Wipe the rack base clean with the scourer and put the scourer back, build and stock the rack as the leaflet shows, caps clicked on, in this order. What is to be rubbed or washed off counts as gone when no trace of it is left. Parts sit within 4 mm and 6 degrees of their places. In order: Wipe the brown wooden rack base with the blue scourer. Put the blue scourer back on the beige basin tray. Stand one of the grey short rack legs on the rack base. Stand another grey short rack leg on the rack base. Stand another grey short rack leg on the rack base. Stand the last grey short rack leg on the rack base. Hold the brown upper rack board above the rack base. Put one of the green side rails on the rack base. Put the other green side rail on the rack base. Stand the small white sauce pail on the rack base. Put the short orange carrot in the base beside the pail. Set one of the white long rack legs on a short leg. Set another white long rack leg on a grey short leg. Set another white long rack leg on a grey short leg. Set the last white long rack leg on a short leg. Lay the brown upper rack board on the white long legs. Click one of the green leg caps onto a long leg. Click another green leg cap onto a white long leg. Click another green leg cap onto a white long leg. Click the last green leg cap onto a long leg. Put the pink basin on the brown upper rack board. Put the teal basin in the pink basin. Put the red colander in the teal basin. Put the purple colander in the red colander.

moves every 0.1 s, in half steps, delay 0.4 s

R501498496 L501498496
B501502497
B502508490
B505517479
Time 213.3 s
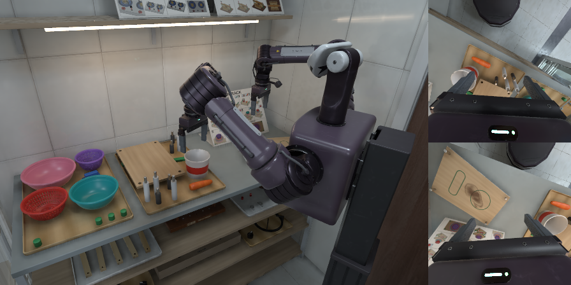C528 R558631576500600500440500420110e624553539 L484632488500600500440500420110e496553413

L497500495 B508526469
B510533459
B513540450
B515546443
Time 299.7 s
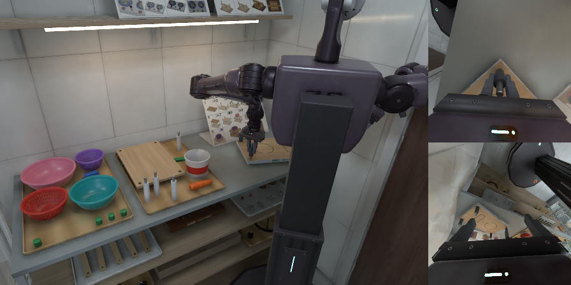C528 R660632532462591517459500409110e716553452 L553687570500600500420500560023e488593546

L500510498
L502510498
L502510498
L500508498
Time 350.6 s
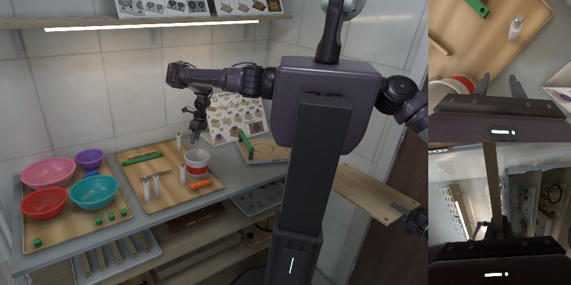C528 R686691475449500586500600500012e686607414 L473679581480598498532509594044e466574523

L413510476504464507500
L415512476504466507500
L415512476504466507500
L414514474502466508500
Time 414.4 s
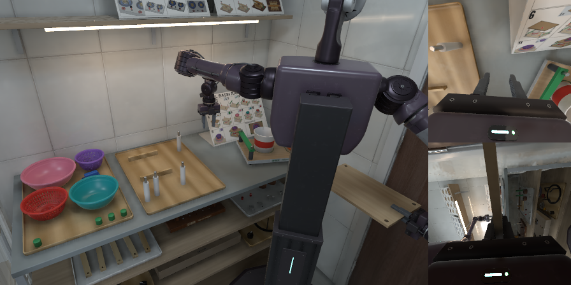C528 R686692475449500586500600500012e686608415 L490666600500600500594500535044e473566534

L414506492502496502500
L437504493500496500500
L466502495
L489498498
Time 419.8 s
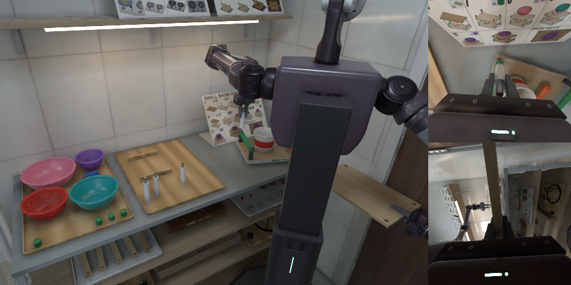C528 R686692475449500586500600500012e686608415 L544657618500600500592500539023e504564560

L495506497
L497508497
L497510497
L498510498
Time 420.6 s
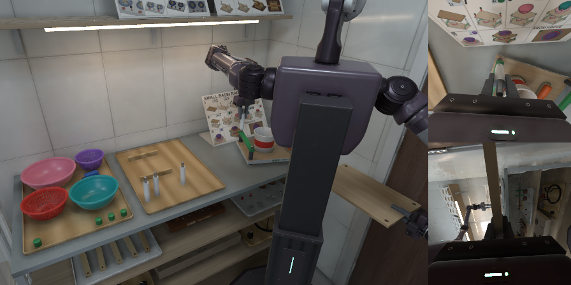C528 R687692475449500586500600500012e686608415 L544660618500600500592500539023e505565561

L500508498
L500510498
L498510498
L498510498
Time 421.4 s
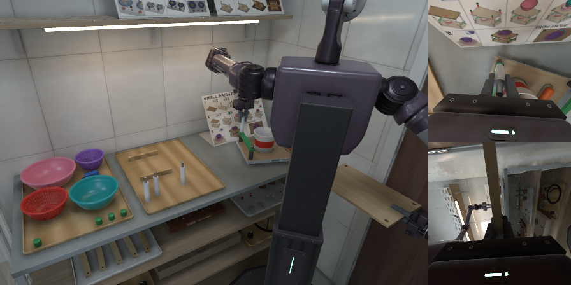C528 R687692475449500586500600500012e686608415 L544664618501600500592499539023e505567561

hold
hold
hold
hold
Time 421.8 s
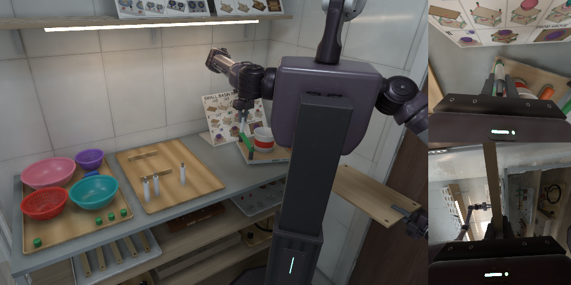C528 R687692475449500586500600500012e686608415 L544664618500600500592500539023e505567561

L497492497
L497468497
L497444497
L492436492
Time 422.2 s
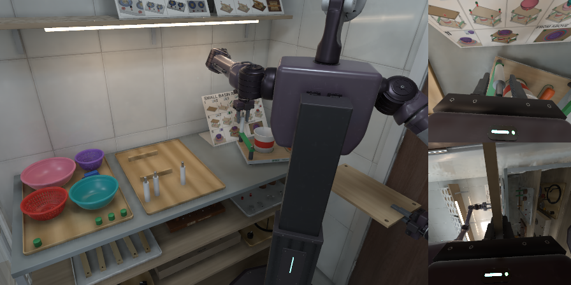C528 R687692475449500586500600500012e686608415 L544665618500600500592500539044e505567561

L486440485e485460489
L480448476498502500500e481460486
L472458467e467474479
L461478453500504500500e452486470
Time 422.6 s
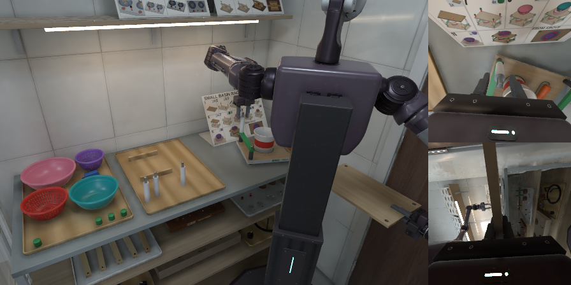C528 R687692475449500586500600500012e686608415 L543655618500600501592499539044e502563559

L450494441500504500500
L443506429500504498500
L438516422498506498500
L435520418498508500500
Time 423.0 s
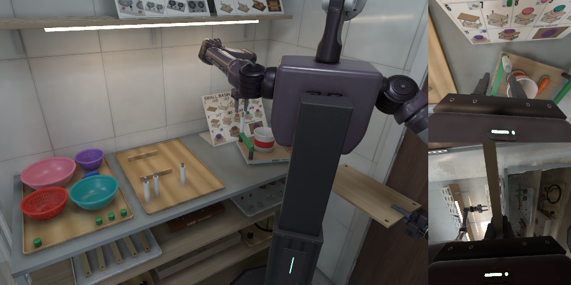C528 R687693475449500586500600500012e686608415 L538647611500600500593500537044e494557554

L435520420500506500500
L435520420500506500500
L437522418498506500500
L437522418498506500500
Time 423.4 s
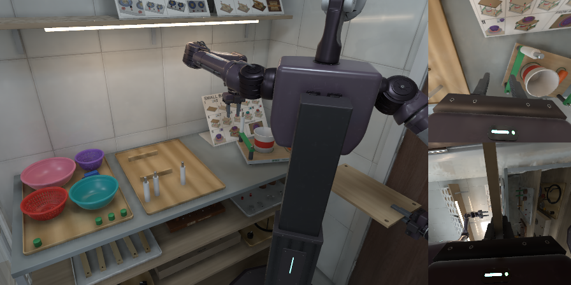C528 R686692475449500586500600500012e686608415 L525649594500600500594500533044e478560541

L435520418500506500500
L437520418500506500500
L437522420500506500500e474524399
L437522418498506500500e482506398
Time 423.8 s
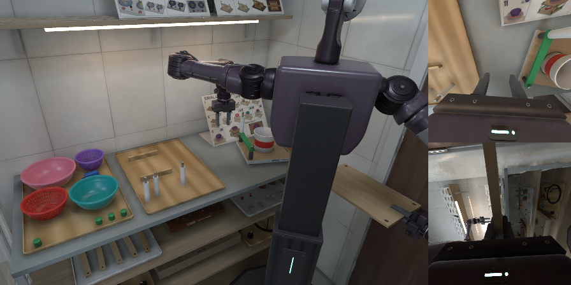C528 R686692475449500586500600500012e686608415 L511654576500600500596500529044e466568522

L435522418498506500500e490492398
L437520420500506500500e497476400
L437520420500506502500e506460407
L435520418500506502500e513462409
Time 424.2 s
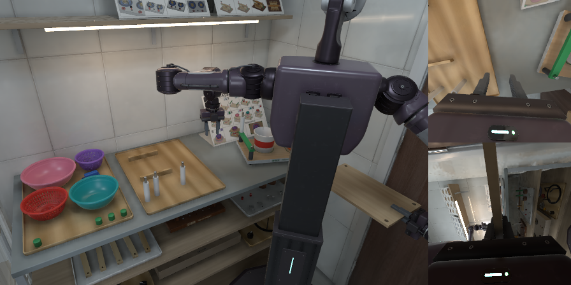C528 R686692475449500586500600500012e686608415 L497659558501600500597500525044e460573498

L435520420500506500500e519470408
L437520420500506500500e524480415
L440520423500506500500e526480425
L451518435500504500500e524486443
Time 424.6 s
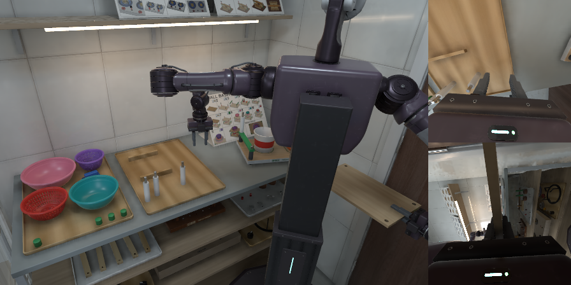C528 R686692475449500586500600500012e686608415 L483664540500600500598500520044e461566477

L463512451500504500500
L478506474
hold
hold
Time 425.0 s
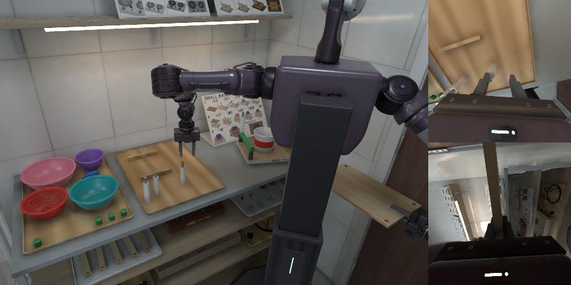C528 R686692475449500586500600500012e686608415 L471668524500600500599500516044e467562461

hold
hold
hold
L500500502
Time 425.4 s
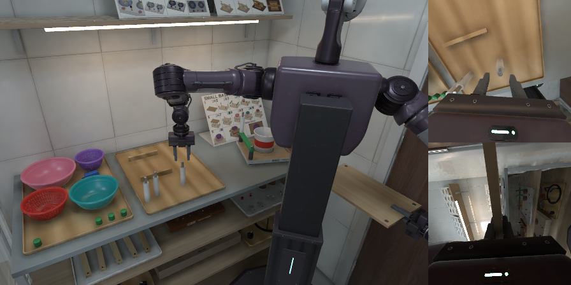C528 R686692475449500586500600500012e686608415 L468669521500600500599500515044e468561458

hold
hold
hold
L500526500
L500552500
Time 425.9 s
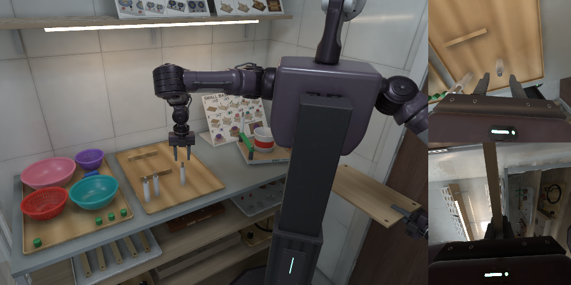C528 R686692475449500586500600500012e686608415 L468669521500600500599500515044e468561458

L498562500e488524521
L498560500
L500548500
L500532500500500500460
L500516500502500500460
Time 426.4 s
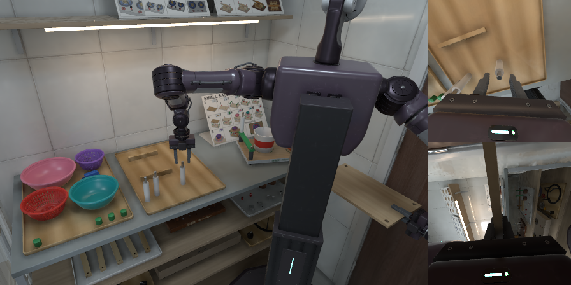C528 R686692475449500586500600500012e686608415 L469676521500600499599500515044e466564462

L500506500502500500460
hold
L500500500500500500460
L500500500500500500472
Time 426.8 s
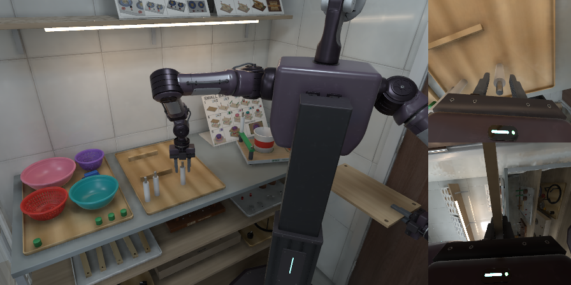C528 R686692475449500586500600500012e686608415 L468686521500600500599500515044e464567466

hold
hold
hold
hold
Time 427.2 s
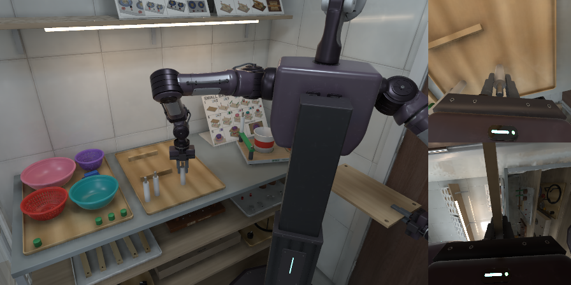C528 R686692475449500586500600500012e686608415 L468686521500600500599500515023e464567466

L500472500
L507444503500498500500e509486477
L530444514498494500500e505494487
L554456531500490500500e495504513
L573468543500488500500e487514534
L585472549500486500500e483516551
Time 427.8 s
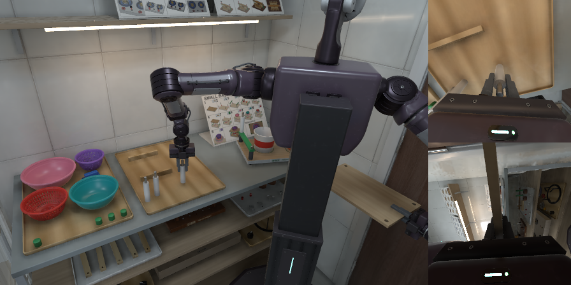C528 R686692475449500586500600500012e686608415 L469680521500600500599500515023e466565463

L587474552500484500500e480518568
L589476550500484498500e483520580
L589474550500484498500e486518593
L589474550500484500500e491514606
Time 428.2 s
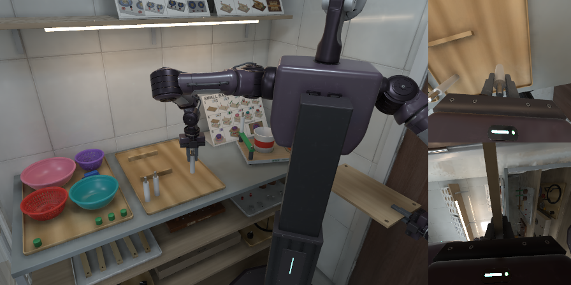C528 R686692475449500586500600500012e686608415 L484672530499600500597500524023e463567469

L589474550500484500500
L589474550500484500500
L588474548500484500500
L588474548500484498500
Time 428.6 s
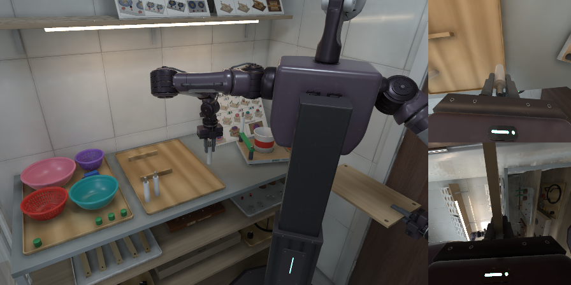C528 R686692475449500586500600500012e686608415 L504666542500600500593500536023e460571489

L586474549500484498500
L586474549500484500500
L588472548500484500500
L588474546500484500500e568472594
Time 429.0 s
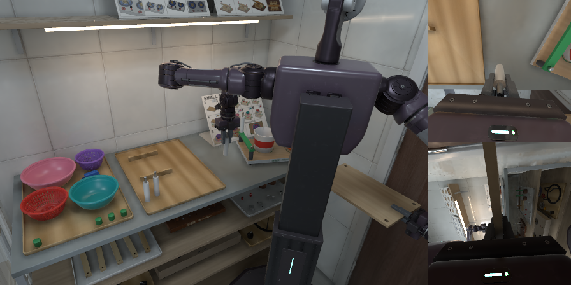C528 R686692475449500586500600500012e686608415 L523661553500600500588500547023e464571517

L579478542500486498500e573454580
L565484537502488500500e565454562
L540506522502492500500e543474538
L514524507e525494519
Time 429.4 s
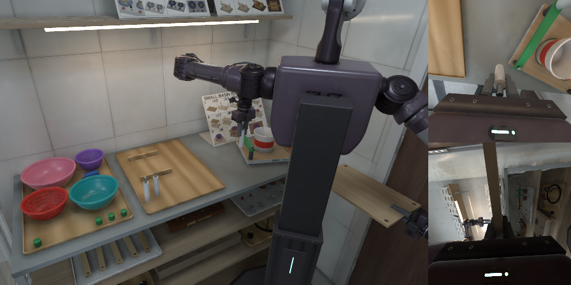C528 R686692475449500586500600500012e686608415 L543656564500600499582501557023e477567540

L500520500
L496506499
hold
hold
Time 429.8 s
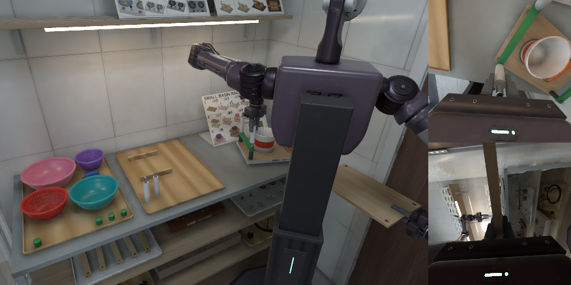C528 R687693475449500586500600500012e686608415 L553656570500600500579500562023e488561550

hold
hold
hold
L495498497
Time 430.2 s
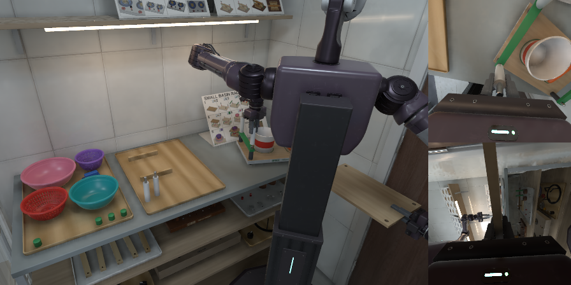C528 R686692475449500586500600500012e686608415 L553657570500600500579500562023e488561550

hold
hold
hold
L498502498
L497506497
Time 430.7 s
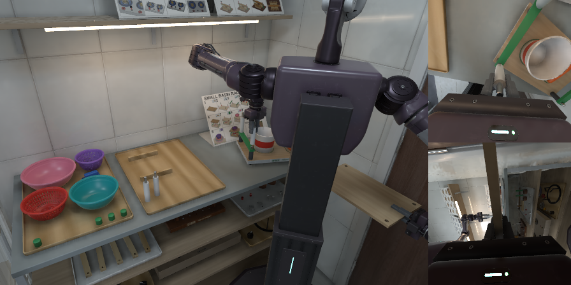C528 R687692475449500586500600500012e686608415 L553657570500600500579500562023e487561550

L497510497
L498510498
L498510498
L498510498
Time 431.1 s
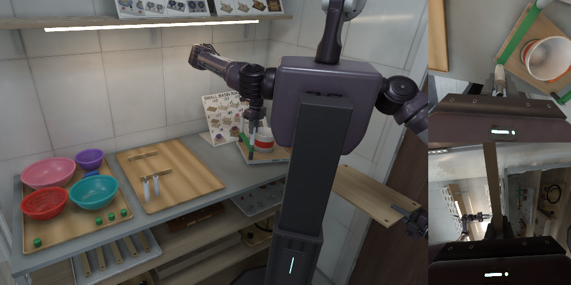C528 R687692475449500586500600500012e686608415 L553658570500600500579500562023e487562550

L498510498
L498510498
L497510497
L498510498
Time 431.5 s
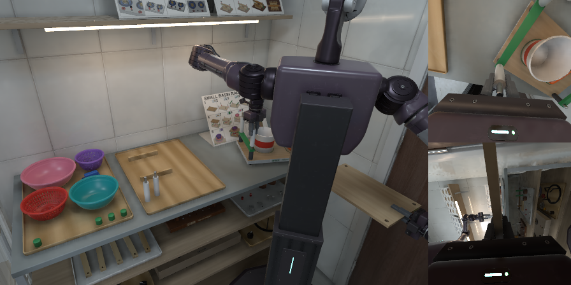C528 R687692475449500586500600500012e686608415 L553661570500600500579500562023e488563550

L498508498
L498508498
L498510498
L498508498
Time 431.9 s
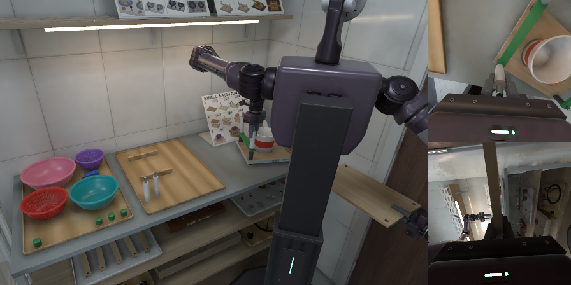C528 R687692475449500586500600500012e686608415 L553663570500600500579500562023e488564551

hold
hold
L498504498500498500521
hold
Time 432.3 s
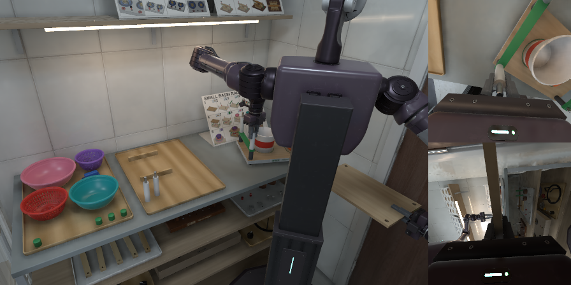C528 R687692475449500586500600500012e686608415 L553664570500600500579500562023e489564551

hold
hold
hold
L495496497
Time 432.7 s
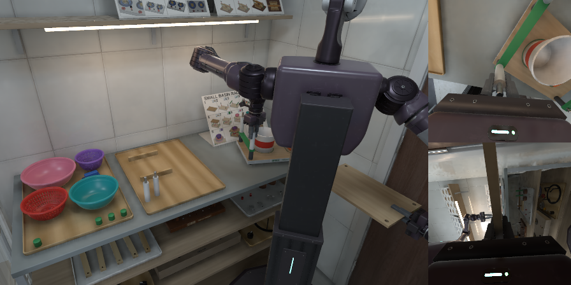C528 R687692475449500586500600500012e686608415 L553664570499600500578500562023e489564551

L497468497
L497438497500500498492
L490422494e484464481
L481422488e480456476
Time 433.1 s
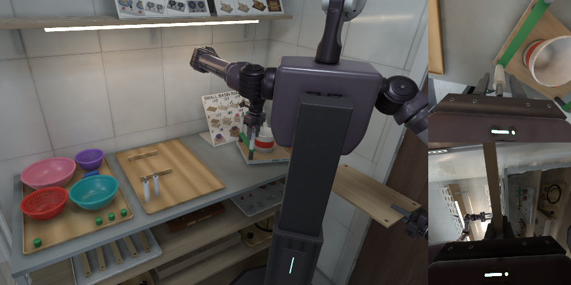C528 R687692475449500586500600500012e686608415 L553665570500600500578500562044e489565551

L469446480498496498500e468474466
L453476471495492497500
L431496458495492495500
L417504451497490495500
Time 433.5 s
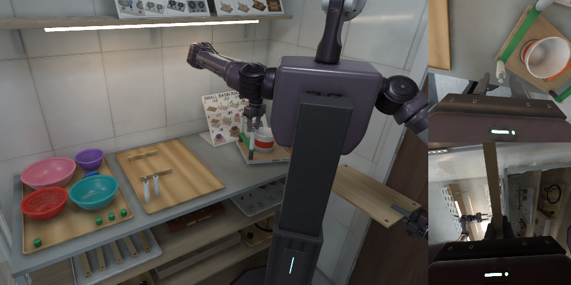C528 R687692475449500586500600500012e686608415 L551649569500600500578500562041e485557547

L429508454497490495500
L447508465497494497500
L459510472498496498500
L464510475498494498500
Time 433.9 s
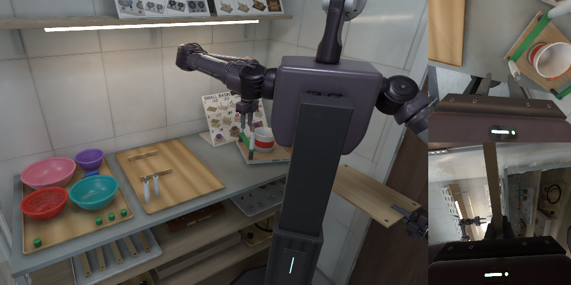C528 R687692475449500586500600500012e686608415 L538647561504600497574499568036e471562531

L461510474497494497500e477522442
Re493508504 L455510471497494497500e482510438
L452510470498494498500e483504440
L450510468498494498500e486500436
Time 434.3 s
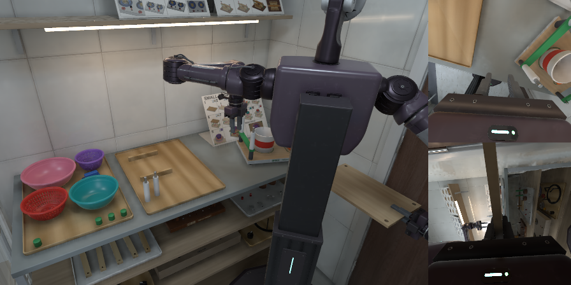C528 R686692475449500586500600500012e686608415 L528649554507600496570498571036e464569516

L448510466497494497500e488490425
Re497508503 L433516455497490495500e494472407
L416520445494488493500e502456395
L409520440494488493500e509438402
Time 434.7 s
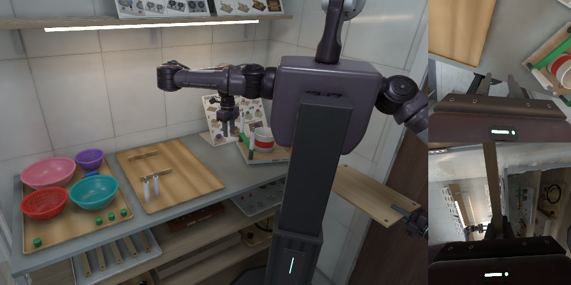C528 R686692475449500586500600500012e686608415 L518651548509599494567498574036e460571502

L409518442496488493500e520438422
L410520444497488495500e520454432
L410520446495488495500e518472443
L412520444494488493500e517480455
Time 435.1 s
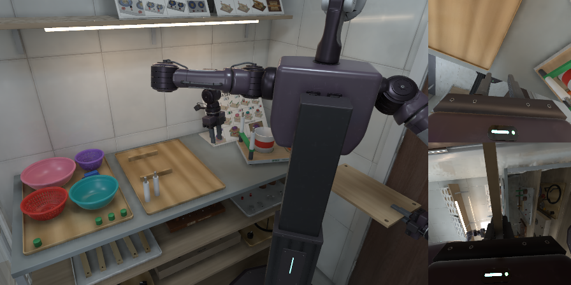C528 R686692475449500586500600500012e686608415 L502655537515599491561498579036e461562481

L411520442494488493500e515484466
L410520444495488495500e510486481
L410522444495488495500e506492489
L412522444494488493500
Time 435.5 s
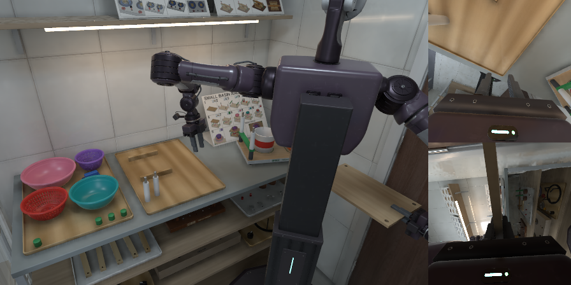C528 R686692475449500586500600500012e686608415 L482660524520597490553498585036e465554468

L412520444494488493500
L412520446495488495500
L419518450495488495500
L436514459497492497500
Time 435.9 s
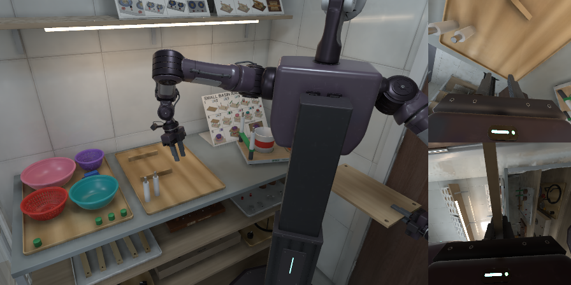C528 R686692475449500586500600500012e686608415 L462664511527596488545499589036e466552466

L458510475498494498500
L481504488
hold
hold
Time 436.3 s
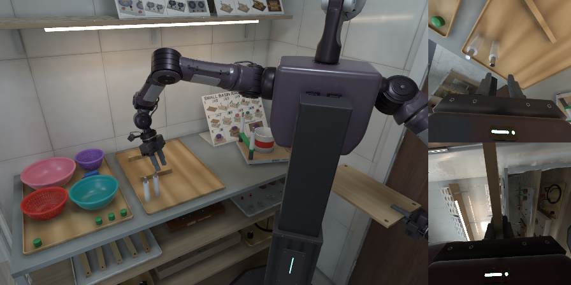C528 R686692475449500586500600500012e686608415 L445668500532594487538500593036e465553471

hold
hold
hold
L502500502
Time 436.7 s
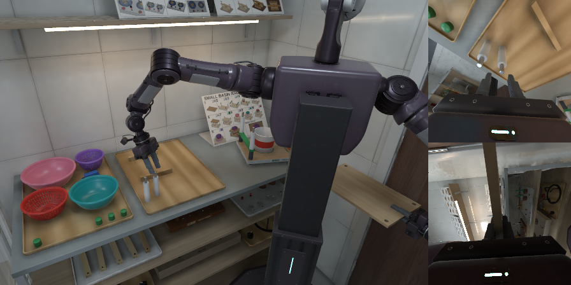C528 R686692475449500586500600500012e686608415 L443669499532594487536500593036e464553472

hold
L502500502
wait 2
L500524502e495520505
L501550504502502500500
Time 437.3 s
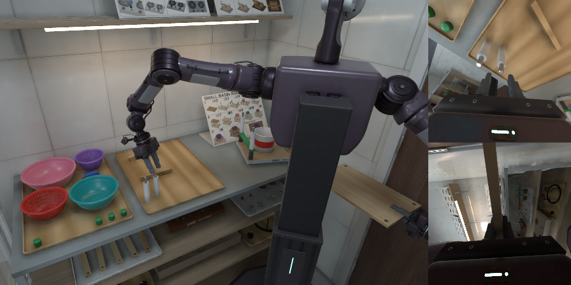C528 R686692475449500586500600500012e686608415 L443669499532594487536500593036e464553472

L501558504
L498556502
L498546502
L500532500500500500464
